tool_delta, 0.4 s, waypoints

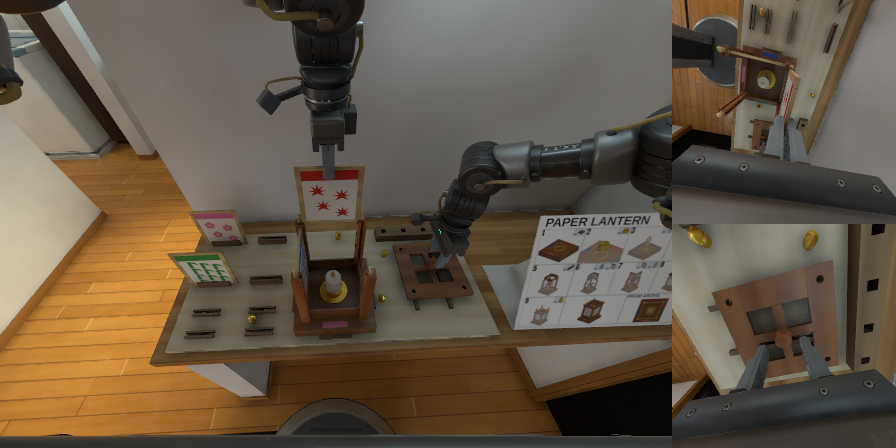R 271 564 392, 0 100 0, -7 0 100, 44. L -15 275 382, 0 100 0, -5 0 100, 4. Base. Head 0 48. Camera 658, 0 74 67, 100 1 0

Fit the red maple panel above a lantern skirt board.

R500500500 L500500586500500500496 B500500500
